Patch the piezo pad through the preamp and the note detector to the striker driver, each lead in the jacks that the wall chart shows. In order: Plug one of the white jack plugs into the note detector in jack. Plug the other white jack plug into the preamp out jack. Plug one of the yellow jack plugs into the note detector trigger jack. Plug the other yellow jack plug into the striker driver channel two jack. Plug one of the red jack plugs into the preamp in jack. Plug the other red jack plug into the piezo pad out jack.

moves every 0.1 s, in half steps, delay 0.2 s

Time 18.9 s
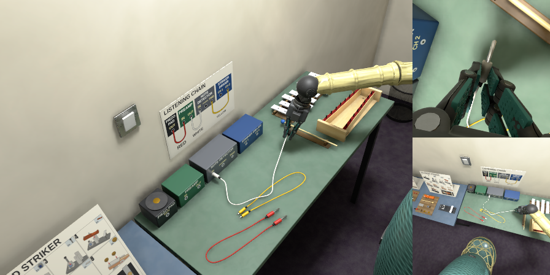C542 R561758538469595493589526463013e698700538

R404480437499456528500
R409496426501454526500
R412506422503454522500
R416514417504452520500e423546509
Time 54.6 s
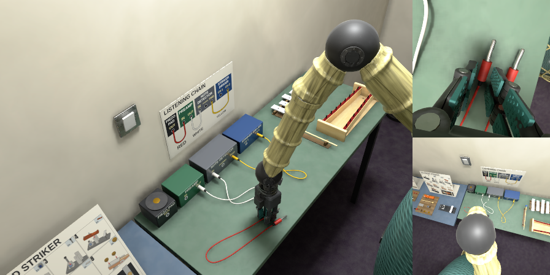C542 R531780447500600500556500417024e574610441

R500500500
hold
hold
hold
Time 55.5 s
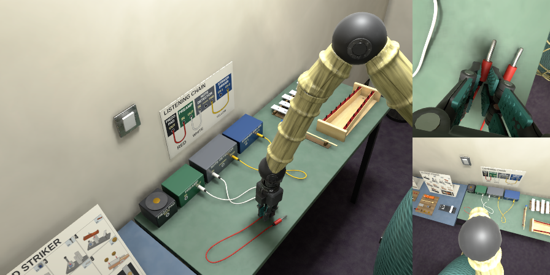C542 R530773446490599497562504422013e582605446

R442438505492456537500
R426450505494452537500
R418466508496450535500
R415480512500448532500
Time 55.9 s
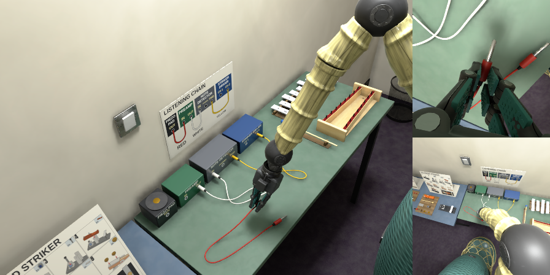C542 R518760447467593484581520445013e599603470

R413492512504446530500e526598636
R411502513506446530500e515616629
R411512515507446529500e506628616
R415522516511448527500e498638601
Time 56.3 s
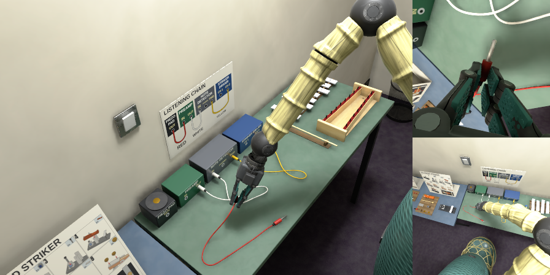C542 R500757449456585470590540481013e604623498

R417530516513450525500e492644584
R423538517515448524500e486648568
R430548518517448526500e485648556
R446552519519448526500
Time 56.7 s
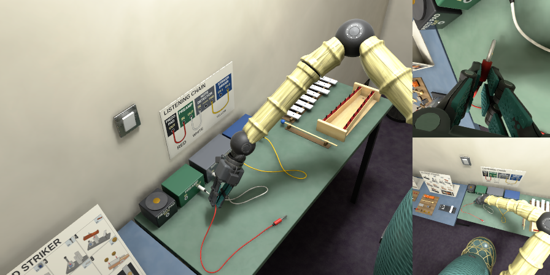C542 R482763453455580460581556520013e602653516

R464552516519450524500
R479540513516460518500
R489528507512472513500
R494514503505486505500
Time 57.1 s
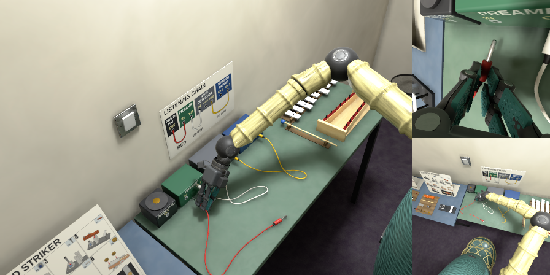C542 R473773457457577454555563555013e600678523

R498506498502496502500
hold
R500498498500500500500
R502500500
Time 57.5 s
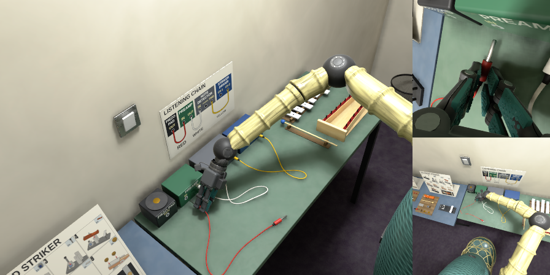C542 R472775457457577453551563558013e600681523

hold
R496500502
R487498508
R481500512e494516499
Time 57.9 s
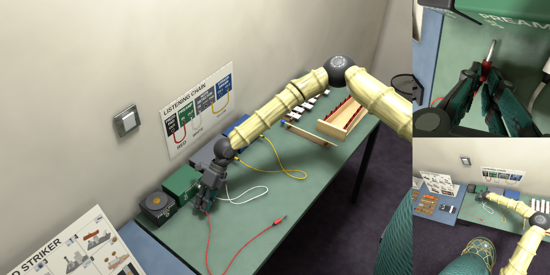C542 R472775457458577453551563558013e600681523

R483500512e494516499
R485500512e494514499
R486498514
R482500516500502500500
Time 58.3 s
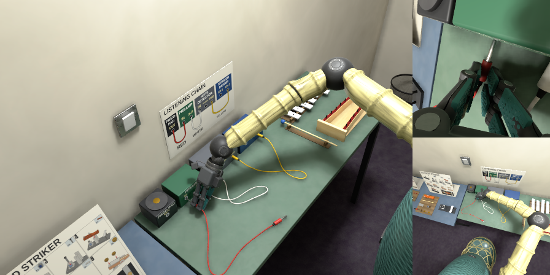C542 R469775460458577453551563558013e599684523

R484502514
R487500512
R486500514
R486500514
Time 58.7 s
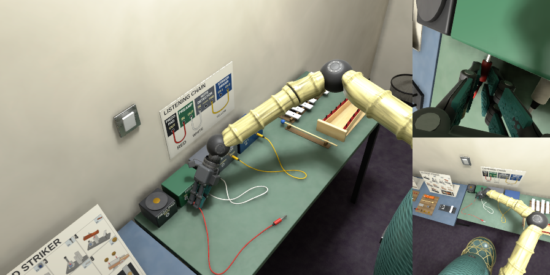C542 R466774462458577452552563557013e597686523

R484500518
R480500518
R478500521
R484500516
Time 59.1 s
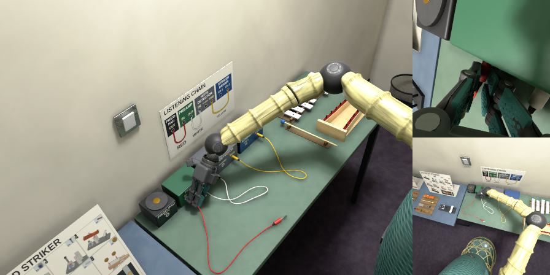C542 R464774463459577452552563557013e596688522

R489500511
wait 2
R498500504
R502500500
R504500500
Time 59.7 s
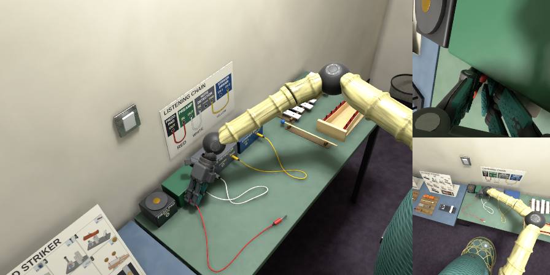C542 R463774464459577452552563557013e596688522

hold
hold
R504500500500500500523
hold
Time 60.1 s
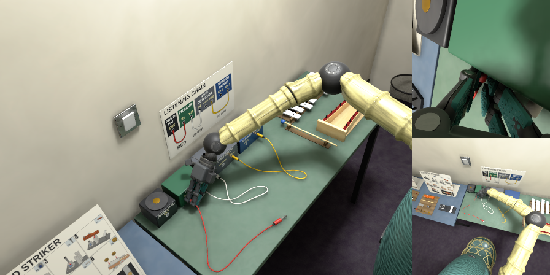C542 R463774464458577452552564557013e596687522

hold
hold
R504494500
R512486501
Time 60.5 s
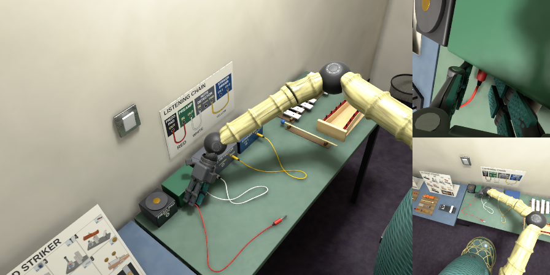C542 R464774464458577452552564557036e597687522

R526476499498506496500e521478510
R540472495495514491500e529460511
R553472488490526483500e531440506
R564472480485536476500
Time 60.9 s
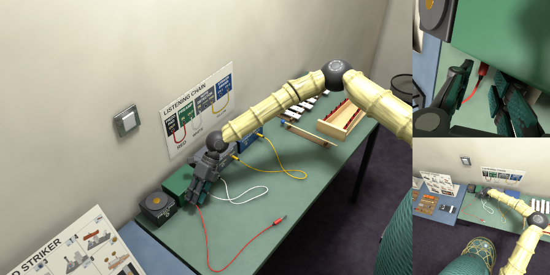C542 R468771464458577453555563555036e601682524

R575474473484542470500
R581476468484546468500
R583480466486546465500
R581486466490546465500e507388457
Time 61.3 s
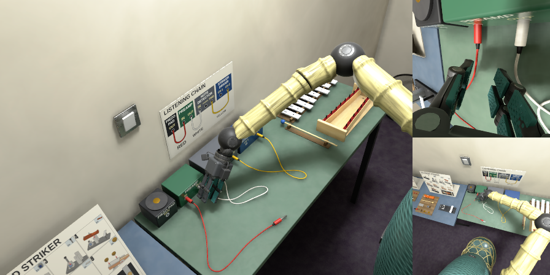C542 R483766460460581456578555530036e607661522

R580488464492546467500
R583492466494546466500
R582494464496548466500
R580496464498548466500
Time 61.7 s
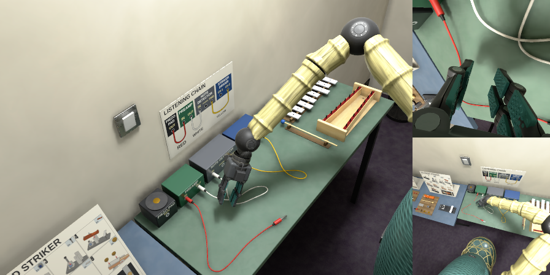C542 R500763453466586463594535495036e608636510

R580500464502548468500
R581506466504548469500e466406379
R579510467508548469500e458418370
R575514469510548469500e451430357
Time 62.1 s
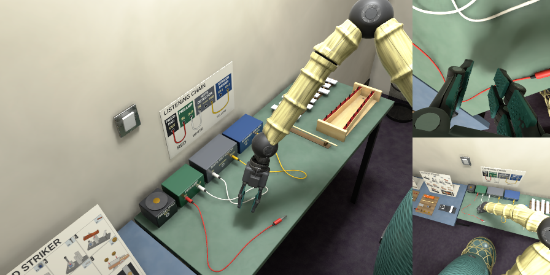C542 R518763446475593474591513460036e603613487

R563520472515548470500e439446346
R548526476519546472500e431468343
R530528484519538476500
R517526490516528482500
